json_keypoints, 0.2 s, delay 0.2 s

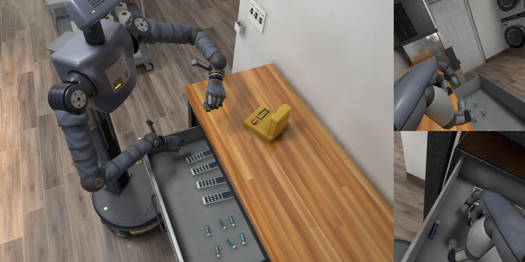R 289 66 803, -20 21 -96, 72 69 0, 37, tips 15 11 113, 15 83 114, 7 44 74, -10 40 66, -21 39 59. L 474 59 1158, -3 -59 -81, -47 72 -51, 16, tips 18 -25 106, 17 -69 107, 6 -43 74, -10 -41 66, -22 -39 59. Camera 796 -755 2108, -26 58 -78, 91 41 0
{"right": {"points": [312.3, 41.3, 917.6, 268.1, 46.5, 802.6, 309.6, 85.9, 802.7], "thumb": [14.9, 11.1, 113.0], "index": [15.3, 83.0, 113.8], "middle": [6.5, 43.7, 74.4], "ring": [-10.3, 39.9, 65.7], "little": [-21.4, 39.1, 59.4]}, "left": {"points": [477.5, 129.7, 1254.8, 465.1, 72.4, 1148.5, 482.0, 46.3, 1166.8], "thumb": [17.6, -24.9, 106.2], "index": [17.0, -68.8, 107.5], "middle": [6.2, -43.2, 74.1], "ring": [-9.8, -40.7, 65.8], "little": [-21.7, -39.0, 59.2]}}

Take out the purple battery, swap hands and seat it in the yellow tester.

{"right": {"points": [310.3, 39.4, 894.7, 266.1, 45.5, 779.8, 307.8, 84.4, 780.0], "thumb": [14.8, 11.1, 112.9], "index": [15.4, 82.2, 114.0], "middle": [6.6, 43.7, 74.5], "ring": [-10.5, 40.6, 65.0], "little": [-21.0, 39.1, 59.4]}, "left": {"points": [477.5, 129.8, 1254.8, 465.1, 72.4, 1148.6, 482.0, 46.3, 1166.9], "thumb": [17.5, -24.8, 106.2], "index": [17.6, -69.0, 107.4], "middle": [6.2, -43.2, 74.3], "ring": [-9.8, -40.8, 65.1], "little": [-21.4, -39.1, 58.7]}}
